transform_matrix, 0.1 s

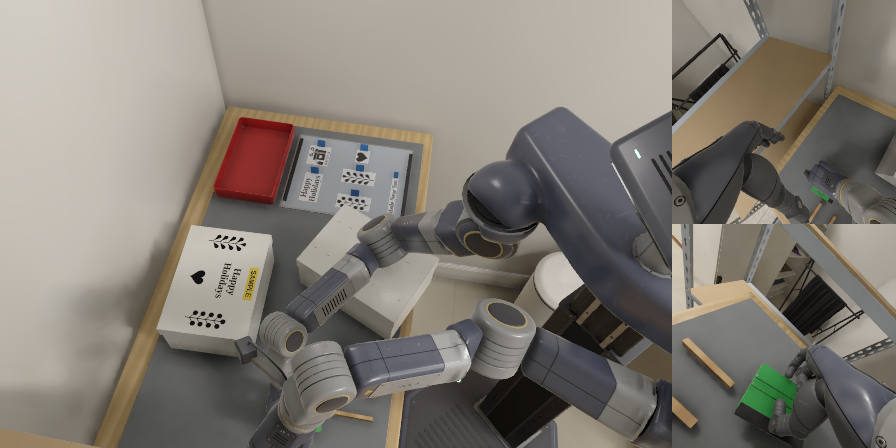R 488 -215 36, -3 -1 -100, 55 84 -3, 20, tips 16 22 107, 17 70 108, 6 45 63, -10 42 56, -22 41 52. L 540 -164 328, -22 -31 -92, -89 -33 32, 96, tips 15 12 123, 21 -101 126, 4 -106 125, -13 -107 122, -28 -104 102. Base. Camera 588 55 1209, -31 -45 -84, -83 57 1
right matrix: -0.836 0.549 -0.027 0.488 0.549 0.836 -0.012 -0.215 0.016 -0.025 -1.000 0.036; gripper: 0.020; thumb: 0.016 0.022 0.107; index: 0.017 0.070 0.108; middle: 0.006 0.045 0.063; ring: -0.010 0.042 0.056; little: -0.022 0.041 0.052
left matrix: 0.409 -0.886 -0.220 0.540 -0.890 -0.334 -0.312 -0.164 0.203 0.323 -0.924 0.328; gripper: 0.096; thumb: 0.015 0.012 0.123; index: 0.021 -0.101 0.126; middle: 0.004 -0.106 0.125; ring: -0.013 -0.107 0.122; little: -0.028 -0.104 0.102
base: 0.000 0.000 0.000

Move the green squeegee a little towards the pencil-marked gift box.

right matrix: -0.911 0.411 -0.024 0.477 0.411 0.912 -0.002 -0.215 0.021 -0.012 -1.000 0.038; gripper: 0.005; thumb: 0.017 0.030 0.105; index: 0.018 0.060 0.105; ring: -0.011 0.043 0.056; little: -0.021 0.041 0.052
left matrix: 0.409 -0.886 -0.220 0.540 -0.890 -0.334 -0.312 -0.164 0.203 0.323 -0.925 0.328; index: 0.021 -0.105 0.124
